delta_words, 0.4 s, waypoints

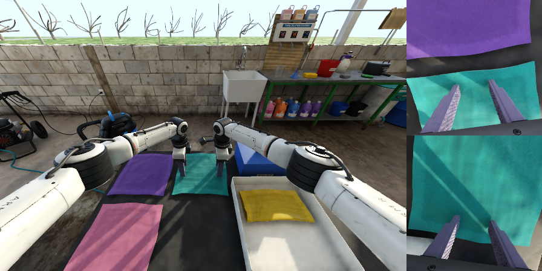R 79 550 443, 0 100 0, 1 0 100, 57. L -100 551 446, 0 100 0, 1 0 100, 56. Base. Head 0 37. Camera 574, 0 60 80, 100 0 0

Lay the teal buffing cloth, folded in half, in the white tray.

R down 5 near 2 L down 12 near 2 tipaway 0 B500500500
